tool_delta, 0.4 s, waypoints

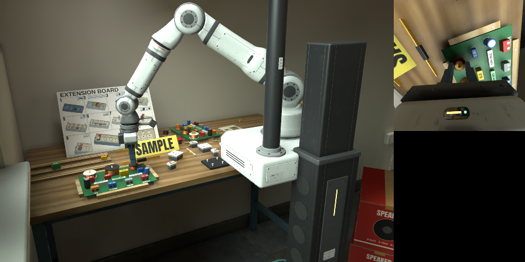R -257 497 1166, 1 100 0, 20 0 -98, 28. Base. Camera 544, -1 31 95, 100 2 0

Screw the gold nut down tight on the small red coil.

R500500500500499407500 B500500500
